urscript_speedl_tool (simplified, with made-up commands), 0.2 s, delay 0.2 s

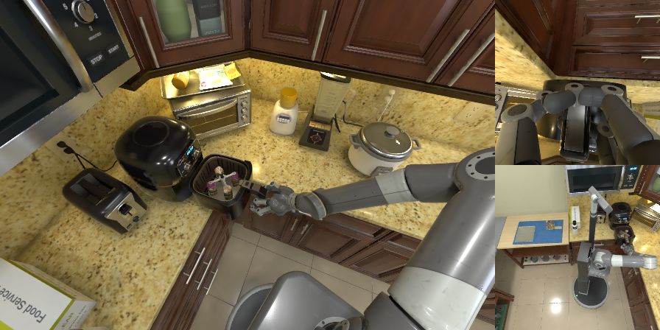R 47 795 410, -67 62 40, -48 5 -88, 47, tips 0 -31 167, 30 -24 111, 0 40 178, -30 -20 142. Base. Head 37 54. Camera 931, 0 81 59, 100 0 0

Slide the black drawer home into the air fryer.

speedl(in_tool([0.000, 0.000, 0.000, 0.00, 0.00, 0.00]), a=5)
rq_move(174)
set_thumb([0.000, 0.000, 0.000])
set_index([0.000, 0.000, 0.000])
set_middle([0.000, 0.000, 0.000])
set_ring([0.000, 0.000, 0.000])
set_base([0.000, 0.000, 0.00])
set_head([0.00, 0.00])
